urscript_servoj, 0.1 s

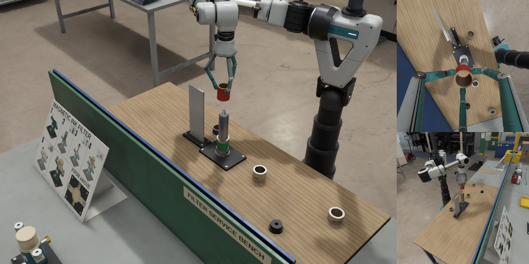R joints 105 71 -90 114 -81 101 108, 402 -297 1156, 1 -1 -100, -45 90 -1, 42, tips 0 -25 198, 24 15 199, -25 14 199. Torso joints 448. Base. Camera 1524 459 1968, -63 -49 -60, -61 79 -1
servoj([1.8364, 1.2380, -1.5707, 1.9928, -1.4082, 1.7646, 1.8776])
rq_move(194)
set_thumb([0.000, -0.025, 0.198])
set_index([0.024, 0.015, 0.199])
set_middle([-0.025, 0.014, 0.199])
set_torso([0.448])
set_base([0.000, 0.000, 0.0000])

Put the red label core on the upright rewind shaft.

servoj([1.8185, 1.2383, -1.5557, 2.0083, -1.4015, 1.7598, 1.8953])
rq_move(216)
set_thumb([0.000, -0.008, 0.193])
set_index([-0.004, -0.001, 0.189])
set_middle([0.003, 0.000, 0.189])
set_torso([0.449])
set_base([0.000, 0.000, 0.0001])
